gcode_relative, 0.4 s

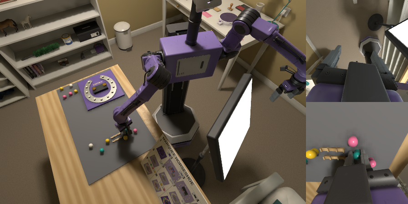R 324 -466 30, 0 0 -100, -54 84 0, 24. L 439 391 306, 0 0 -100, 0 -100 0, 94. Base. Camera 834 -356 1060, -56 8 -83, 19 98 -3

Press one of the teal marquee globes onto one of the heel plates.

T1 G91 G1 X-16.2 Y-12.5 Z55.8 A0.0 B0.0 C0.0 S0.0
